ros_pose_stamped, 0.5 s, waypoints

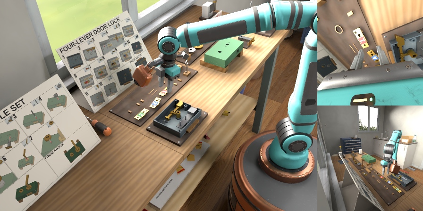R 495 396 921, 9 5 -99, -100 1 -9, 39. Camera -285 1117 1737, 57 -50 -65, -69 -72 -5
pose: {position: {x: 0.4948, y: 0.3963, z: 0.9215}, orientation: {x: -0.702, y: 0.710, z: -0.013, w: 0.050}}
gripper: {position: 0.0386}

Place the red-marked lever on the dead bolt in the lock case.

pose: {position: {x: 0.5175, y: 0.3954, z: 0.9076}, orientation: {x: -0.767, y: 0.642, z: -0.004, w: 0.003}}
